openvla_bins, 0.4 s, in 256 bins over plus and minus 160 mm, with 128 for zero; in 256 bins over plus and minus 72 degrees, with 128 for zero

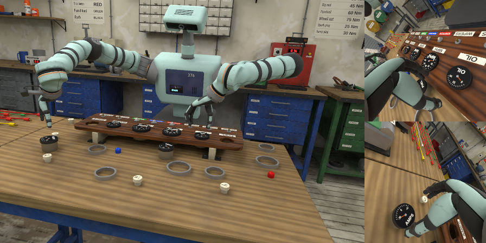R -469 -2 840, -7 95 30, -61 -28 75, 75, tips 13 -5 104, 20 83 105, 5 83 105. L 60 8 856, -5 95 31, 88 19 -44, 53, tips 13 -7 104, 20 -73 106, 5 -72 105. Base. Camera 390, 6 -95 -30

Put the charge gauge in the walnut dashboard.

126 120 126 128 128 128 236 128 128 128 128 128 128 128 128 128 53 150 116 129 110 122 234 128 130 128 128 126 128 128 125 128 128 128 128
